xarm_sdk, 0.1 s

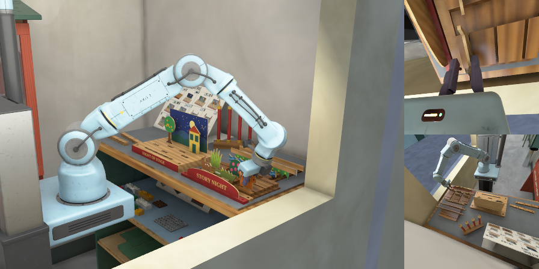R 526 -296 66, 1 42 -91, 100 -2 1, 23. Camera -467 -1150 603, 64 71 -28, 75 -67 1
arm.set_servo_cartesian([525.7, -296.0, 65.7, 179.7, -24.9, 89.1])
arm.set_gripper_position(272)

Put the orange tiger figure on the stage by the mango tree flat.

arm.set_servo_cartesian([525.8, -296.1, 66.0, 179.7, -24.9, 89.1])
arm.set_gripper_position(0)
